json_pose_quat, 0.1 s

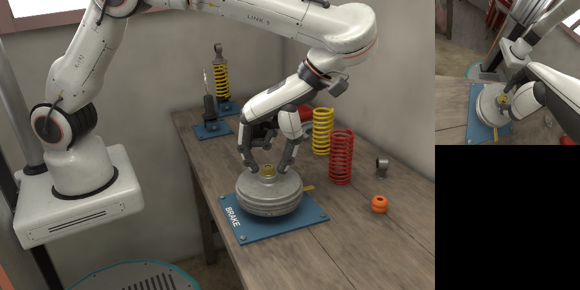R 436 -309 118, -3 3 -100, -79 62 4, 19, tips 21 38 176, 27 95 178, 4 62 106, -14 57 94, -30 55 85. Base. Camera 138 -856 497, 29 84 -46, 92 -38 -11
{"arm": {"position": [0.436, -0.309, 0.118], "rotation": [0.009, 0.438, -0.899, -0.019], "gripper": 0.019, "thumb": [0.021, 0.038, 0.176], "index": [0.027, 0.095, 0.178], "middle": [0.004, 0.062, 0.106], "ring": [-0.014, 0.057, 0.094], "little": [-0.030, 0.055, 0.085]}, "base": [0.000, 0.000, 0.000]}

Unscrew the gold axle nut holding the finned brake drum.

{"arm": {"gripper": 0.014, "thumb": [0.021, 0.042, 0.176], "index": [0.027, 0.093, 0.178], "ring": [-0.014, 0.058, 0.094], "little": [-0.030, 0.055, 0.084]}}
